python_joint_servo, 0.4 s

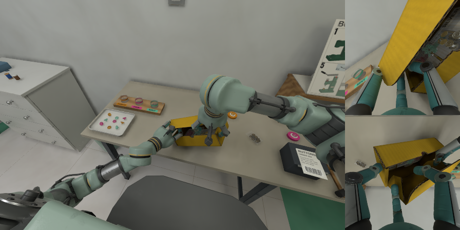R joints 83 15 -77 117 116 -136 84, 476 -17 190, 40 -2 -92, 45 87 18, 65, tips 0 -55 146, 34 16 145, -29 -5 141. L joints 11 34 -39 127 4 -52 153, 514 112 97, 90 -37 -23, -36 -93 9, 9, tips 0 6 144, -7 -21 142, -6 -8 147. Torso joints 310. Base. Head 16 45. Camera 101 22 597, 68 20 -71, 28 -96 0
right.servo_j([1.451, 0.268, -1.350, 2.033, 2.018, -2.369, 1.474])
right.gripper.move(0.065)
right.move_thumb(0.000, -0.055, 0.146)
right.move_index(0.034, 0.016, 0.145)
right.move_middle(-0.029, -0.005, 0.141)
left.servo_j([0.200, 0.599, -0.689, 2.219, 0.062, -0.908, 2.676])
left.gripper.move(0.009)
left.move_thumb(0.000, 0.006, 0.144)
left.move_index(-0.007, -0.021, 0.142)
left.move_middle(-0.006, -0.008, 0.147)
torso.move(0.310)
base.move(0.000, 0.000, 0.000)
head.move(0.280, 0.785)

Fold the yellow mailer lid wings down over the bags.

right.servo_j([1.394, 0.251, -1.306, 1.959, 1.985, -2.351, 1.376])
right.gripper.move(0.050)
right.move_thumb(0.000, -0.039, 0.145)
right.move_index(0.030, 0.017, 0.145)
right.move_middle(-0.026, 0.016, 0.145)
left.servo_j([0.208, 0.568, -0.714, 2.237, 0.070, -0.959, 2.661])
left.gripper.move(0.000)
left.move_thumb(0.000, -0.002, 0.139)
left.move_index(-0.011, 0.006, 0.134)
left.move_middle(0.010, 0.006, 0.135)
head.move(0.282, 0.786)
